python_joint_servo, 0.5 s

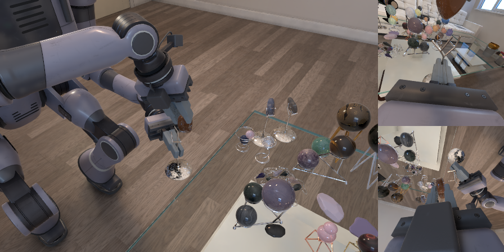R joints 81 -8 -82 60 -102 73 -46, 497 137 243, 13 33 -93, -91 -34 -25, 20. L joints -14 -2 -1 102 68 -27 112, 470 141 110, 88 -44 -17, -43 -90 9, 3. Torso joints 108. Camera 787 -199 596, -48 59 -66, 80 61 -3
right.servo_j([1.408, -0.143, -1.424, 1.044, -1.788, 1.270, -0.796])
right.gripper.move(0.020)
left.servo_j([-0.239, -0.042, -0.025, 1.781, 1.192, -0.468, 1.949])
left.gripper.move(0.003)
torso.move(0.108)

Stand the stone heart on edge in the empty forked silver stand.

right.servo_j([1.344, -0.122, -1.488, 1.145, -1.846, 1.226, -0.702])
right.gripper.move(0.000)
left.servo_j([-0.239, -0.042, -0.025, 1.781, 1.193, -0.468, 1.948])
left.gripper.move(0.000)
